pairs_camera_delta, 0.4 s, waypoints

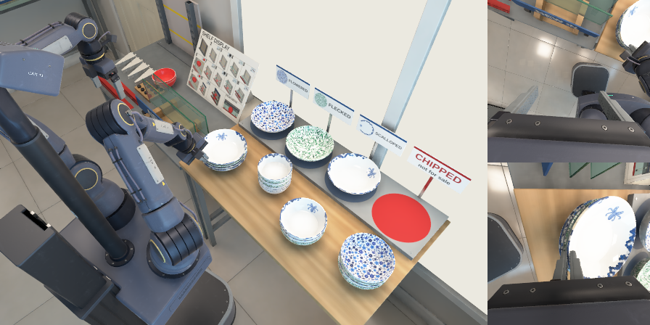R -154 -18 1312, 37 34 87, 66 -75 2, 4. L -455 -248 1135, 5 63 77, 83 40 -38, 110. Base. Camera 1084, -5 -63 -78

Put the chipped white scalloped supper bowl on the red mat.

R: position x=+2 y=-22 z=-24 rotation rx=-1.4 ry=-1.4 rz=+1.3 grip=-4 | L: position x=+0 y=+0 z=+0 rotation rx=+0.1 ry=+0.0 rz=+0.0 | base forward=+0 left=+0 turn_left=+0.0
